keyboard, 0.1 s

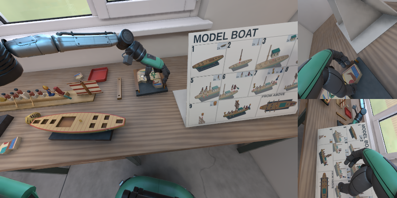R 385 118 129, 17 94 31, -86 -2 51, 49, tips 15 15 124, 24 78 125, 6 79 125, -10 41 66, -22 39 59. L 22 325 381, 9 100 -1, -100 9 -1, 53, tips 15 -13 124, 24 -81 126, 6 -81 125, -9 -41 62, -22 -40 56. Base. Camera 364, -5 77 63, 100 6 0

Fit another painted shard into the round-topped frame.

L> r9 z23 thumb 0 4 0 index 0 -4 0 middle 0 -4 0 ring -1 0 1 little 0 0 1
